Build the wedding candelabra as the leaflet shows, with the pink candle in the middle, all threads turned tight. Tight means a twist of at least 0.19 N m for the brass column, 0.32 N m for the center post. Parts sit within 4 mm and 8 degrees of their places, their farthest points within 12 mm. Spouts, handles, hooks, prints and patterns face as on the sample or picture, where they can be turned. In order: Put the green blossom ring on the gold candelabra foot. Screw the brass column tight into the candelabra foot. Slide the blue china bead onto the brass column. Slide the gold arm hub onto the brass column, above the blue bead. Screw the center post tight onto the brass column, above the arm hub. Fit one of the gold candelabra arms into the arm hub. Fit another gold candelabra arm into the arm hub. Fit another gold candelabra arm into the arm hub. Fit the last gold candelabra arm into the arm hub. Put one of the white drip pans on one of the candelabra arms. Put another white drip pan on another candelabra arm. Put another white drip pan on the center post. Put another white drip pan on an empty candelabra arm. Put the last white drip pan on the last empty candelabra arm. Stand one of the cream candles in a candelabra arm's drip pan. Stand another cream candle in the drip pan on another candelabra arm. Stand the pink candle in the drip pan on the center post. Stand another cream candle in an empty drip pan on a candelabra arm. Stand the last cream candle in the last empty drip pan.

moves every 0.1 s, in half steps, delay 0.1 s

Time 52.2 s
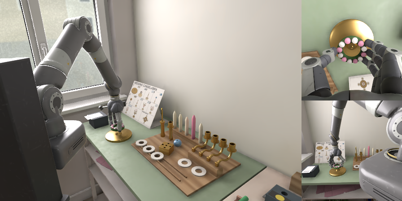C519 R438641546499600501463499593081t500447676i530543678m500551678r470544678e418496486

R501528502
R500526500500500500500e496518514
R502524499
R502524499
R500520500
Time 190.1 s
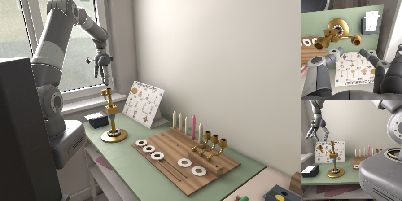C519 R423572568499600502458497591046t500465676i530624657m500533678r470625657e411479472

R590488442500524500500
R588496443500524500500
R590498442500524500500
R590502442500522500500
R590504442500522500500
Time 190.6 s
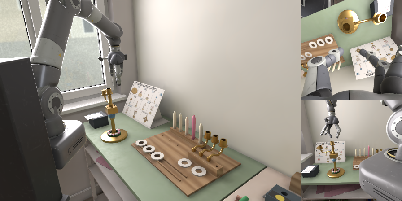C519 R447569552499600504479496598046t500465676i530624657m500533678r470625657e417471461

R590508442500524500500
R588512443500524500500
R588518443502522499500
R586522444502522499500
R586526444502522499500e519502494
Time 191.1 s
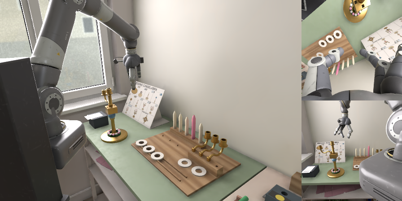C519 R472573536500600505500495600046t500465676i530624657m500533678r470625657e423468454

R586530444500522500500
R585530445500522500500
R585532445502524499500
R584534444502524499500
R584534444502522499500
